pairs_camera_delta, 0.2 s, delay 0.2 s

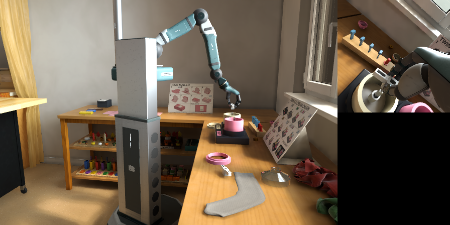R 417 -48 1720, 3 95 31, 99 1 -13, 14, tips 15 33 124, 21 62 125, 4 62 125. Base. Camera 1224, -1 -98 -19

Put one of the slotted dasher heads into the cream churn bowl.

position x=-1 y=+4 z=-2 rotation rx=-0.3 ry=-0.2 rz=-0.6 grip=-14 thumb thumb_x=+2 thumb_y=+16 thumb_z=-5 index index_x=-1 index_y=-10 index_z=-3 middle middle_x=+0 middle_y=-6 middle_z=-2 | base forward=+0 left=+0 turn_left=+0.0
